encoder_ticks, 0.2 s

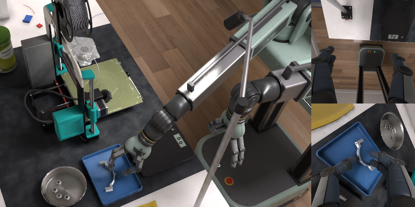R joints -17 77 251 -13 -41 60, 823 30 68, 61 3 -79, 65 -58 48, 29, tips 0 -24 145, 12 22 147, -12 23 147. L joints 0 100 71 0 -100 90, 535 174 252, 0 0 -100, 0 -100 0, 126, tips 0 75 145, 12 -74 147, -12 -74 147. Torso joints 656. Camera 1144 634 1309, -36 -51 -78, -88 46 10
1852,2923,251,1895,1582,2726,29,0,-24,145,12,22,147,-12,23,147,2053,3182,71,2047,916,3066,126,0,75,145,12,-74,147,-12,-74,147,656

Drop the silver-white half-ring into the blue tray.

1852,2968,225,1905,1537,2712,76,0,-52,145,12,50,147,-12,51,147,2053,3182,71,2047,916,3067,126,0,75,145,12,-74,147,-12,-74,147,656
